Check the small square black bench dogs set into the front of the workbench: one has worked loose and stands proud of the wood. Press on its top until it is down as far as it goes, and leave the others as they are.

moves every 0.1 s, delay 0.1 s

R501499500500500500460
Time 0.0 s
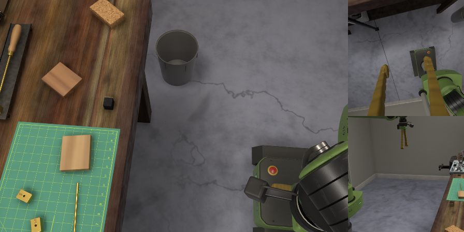C566 R541650267499600500509500600096e671569332

R497500504500500500460
R490502511500500500460
R482505519500500500460
R474506526500500500460
R469508531500500500460
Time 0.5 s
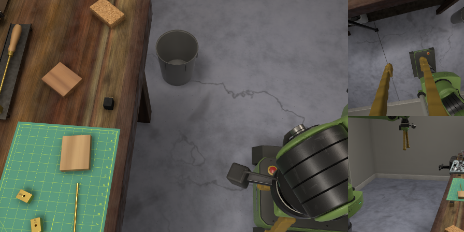C566 R533652275500600499509501600066e667569330

R466509535501500501460
R464510536501500501460
R463510537501500501460
R463511537501500500461
R464511536
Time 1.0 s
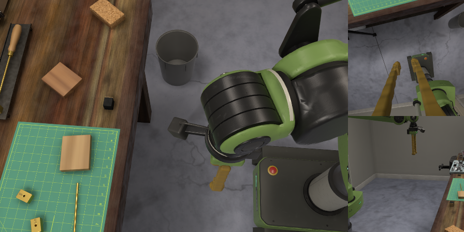C566 R513658294500600499509501600022e654569326

R464511536501500501500
R464511537
R464512537
R463514536
R464514536
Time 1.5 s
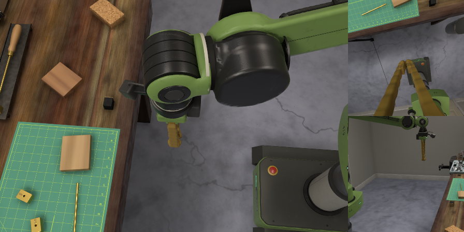C566 R493665315500600499509501600000e636572325

R465513536
R465514535
R465516535
R465517535
R465518535
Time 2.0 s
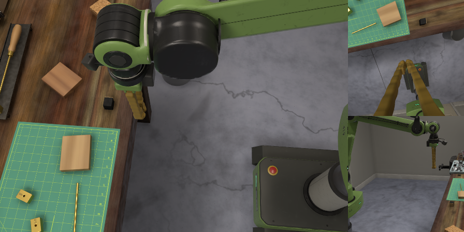C566 R474674334500600500509500600000e616578329

R465520534
R466521534
R468523533
R469526532
R472528528
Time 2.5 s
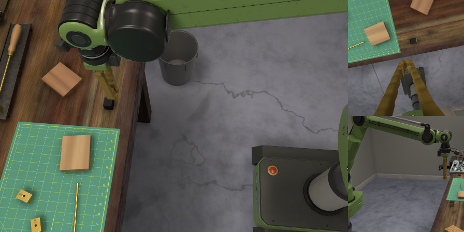C566 R455688353500600500509500600000e596588336

R477527523500500500500
R484524517
R489520511
R495512505
R499504502
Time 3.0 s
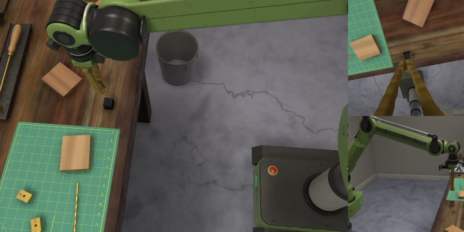C566 R447700362500600500509500600000e585596340

hold
hold
hold
hold
hold
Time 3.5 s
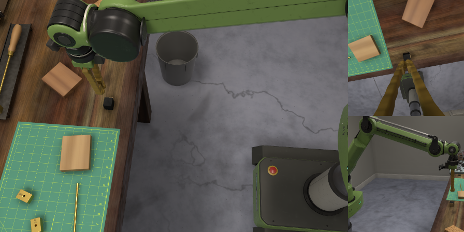C566 R447700362500600500509500600000e585596340

R502497500
hold
hold
hold
R501508500
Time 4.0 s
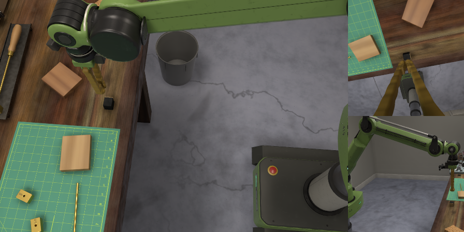C566 R447700362500600500509500600000e586596340

R502518500
R502527501
R503530501
R502528501
R501523501
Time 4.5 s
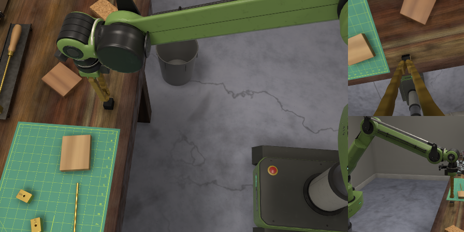C566 R448714362500600500509500600000e582599341

R501516501
R501511500
R501509500
R501510500
R501511500
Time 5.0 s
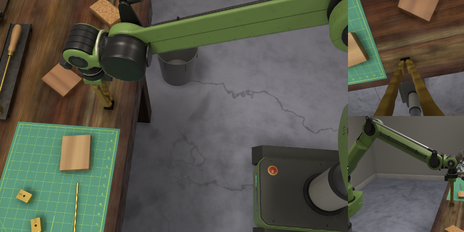C566 R448722362500600500509500600000e580601341

R501511500
R501510500
R501509500
R501507500
hold
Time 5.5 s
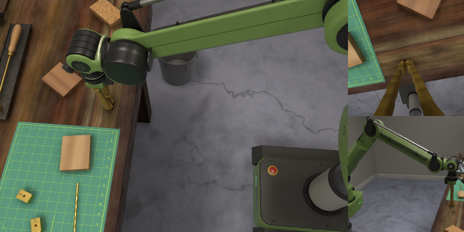C566 R448725362500600500509500600000e579602341

hold
R501495500
R502480499500500500540
R507461499500500500540
R511449498500500500540
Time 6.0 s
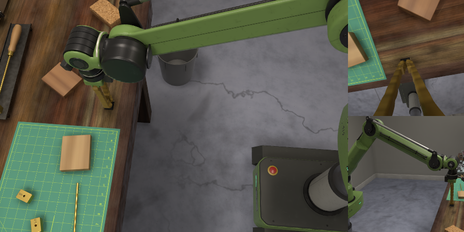C566 R449714362500600500509500600011e582599341

R516447498500500500540
R521448497500500500540
R525454497500500500540
R525463496500500500540
R522472497500500500540
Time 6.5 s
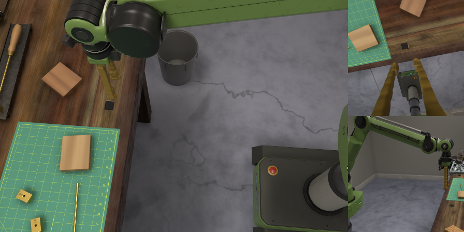C566 R459692360500600500509500600051e598587338

R517480498500500500540
R509490499500500500536
hold
R501499500
hold
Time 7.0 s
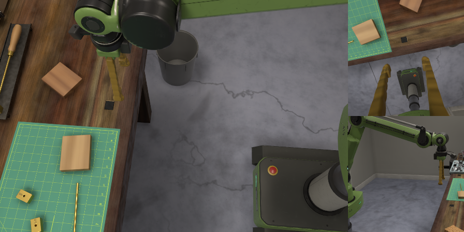C566 R463687360500600500509500600095e603584337

hold
hold
hold
hold
hold
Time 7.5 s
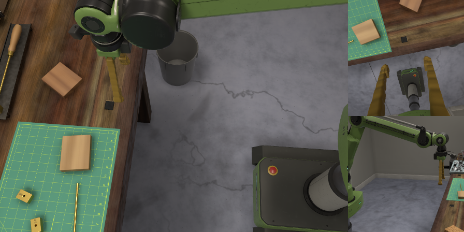C566 R464687360500600500509500600096e603584337

hold
hold
hold
hold
hold
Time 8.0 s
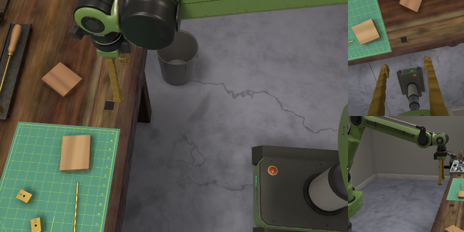C566 R464687360500600500509500600096e603584337

hold
hold
hold
hold
hold
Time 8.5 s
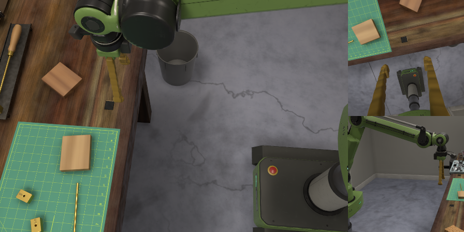C566 R464687360500600500509500600096e603584337

done
